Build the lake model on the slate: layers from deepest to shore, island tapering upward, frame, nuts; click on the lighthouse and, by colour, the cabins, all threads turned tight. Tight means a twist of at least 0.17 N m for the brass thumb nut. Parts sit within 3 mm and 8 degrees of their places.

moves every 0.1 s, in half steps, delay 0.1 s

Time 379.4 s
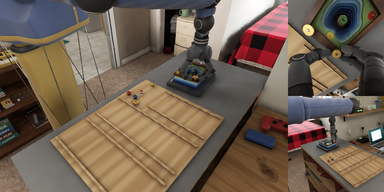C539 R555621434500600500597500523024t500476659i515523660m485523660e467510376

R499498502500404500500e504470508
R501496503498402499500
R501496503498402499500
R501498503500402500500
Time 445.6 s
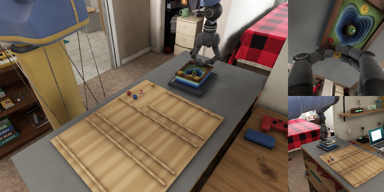C539 R573620467500600500406500535008t500484658i515507659m485521660e485495414

R498500511500604500500
R501500510500600500500
R501500510502602501500
R502500511500600500500i500495497m500492497e503534509
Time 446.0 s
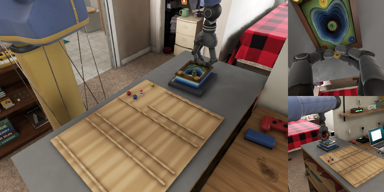C539 R572620468500600500467500594008t500484658i515507659m485520660e484506410

R503502509499602502500
R504500508499602502500
R504500508500598500500
R504500505500596500500
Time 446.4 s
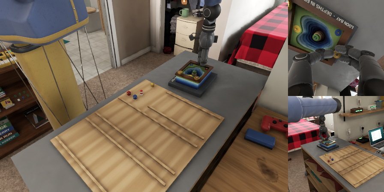C539 R572620468500600500532500595008t500483658i515506659m485520660e484511410

R505502503502596501500
R505502503502598501500e501526510
R503500502500598500500
R504500501499596502500e503512514
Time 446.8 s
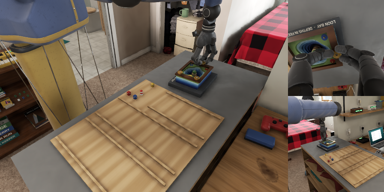C539 R572620469500600500587500549008t500483658i515506659m485520660e483518410

R503502499499594502500e501502510
R503500499500594500500e501500506
R501500498500594500500t500508496m500494497e499504504
R499500497500570500500t500504498i500498499m500497499
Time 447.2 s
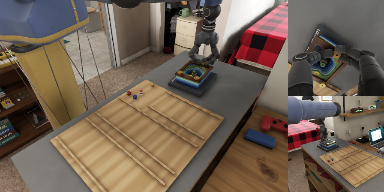C539 R572620470500600500598500480008t500483658i515506659m485520660e484518410

R499500497500530500500t500499500i500501500m500499500
R498500496t500498500i500502500m500501500
Rt500497500i500503500m500503500
Rt500496500i500504500m500504500
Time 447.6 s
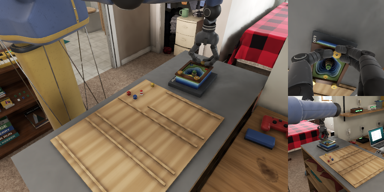C539 R572620470500600500591500460011t500481658i515507658m485521660e484519411

Rt500494501i500514501m500506500
Rt500496501i500518502m500504500
Rt500499500i500518502m500499500
Ri500510501m500496500
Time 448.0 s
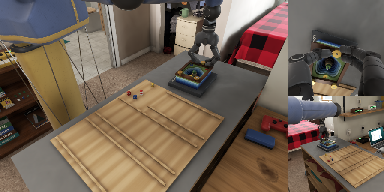C539 R572621469500600500591500459026t500476659i515521660m485527660e483519410

Ri500501500
Ri500496500
hold
Ri500497500
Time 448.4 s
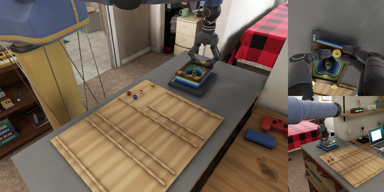C539 R572621469500600500591500459025t500476658i515525660m485523660e483519410

hold
R499498502500498500500
R499498502500470500500e506478509
R499498502500430500500
R499496502498406499500
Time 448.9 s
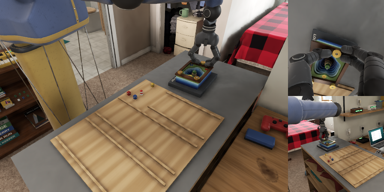C539 R572621469500600500597500476024t500476658i515523660m485523660e484515410

R497498501500400500500e504474508
R500496500500400500500
R500496500500402500500
R499496502500402500500e507470514
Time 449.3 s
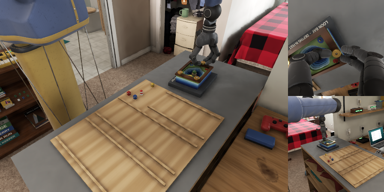C539 R572621469500600500587500549024t500476658i515523660m485523660e485509411

R501498503498400499500
R501496503498400499500
R499496504500400500500e507466519
R501496503500400500500
